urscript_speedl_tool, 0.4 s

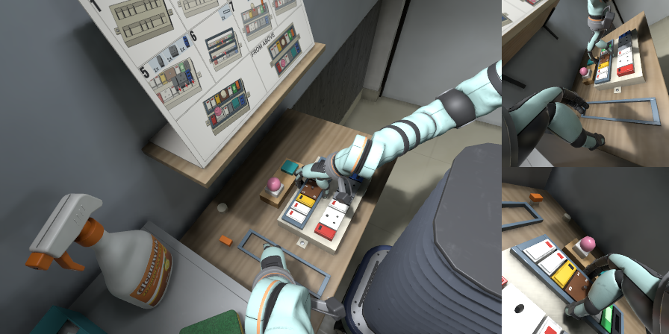R 76 622 387, -1 100 -1, -83 0 56, 56, tips 13 3 105, 17 72 106, 3 72 106. L -22 548 154, 0 100 0, 19 0 -98, 51, tips 13 -7 105, 18 -71 106, 4 -70 105. Base. Camera 671, -11 79 61, 99 14 0

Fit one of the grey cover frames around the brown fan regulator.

speedl(in_tool([0.000, 0.000, -0.004, 0.00, 0.00, 0.00]), a=5) # right
rq_move(54) # right
set_thumb([0.000, -0.009, 0.000]) # right
set_index([0.000, 0.015, 0.000]) # right
set_middle([0.000, 0.015, 0.000]) # right
speedl(in_tool([0.000, 0.000, 0.000, 0.00, 0.00, 0.00]), a=5) # left
rq_move(96) # left
set_thumb([0.000, 0.000, 0.000]) # left
set_index([0.000, 0.000, 0.000]) # left
set_middle([0.000, 0.000, 0.000]) # left
set_base([0.000, 0.000, 0.000])
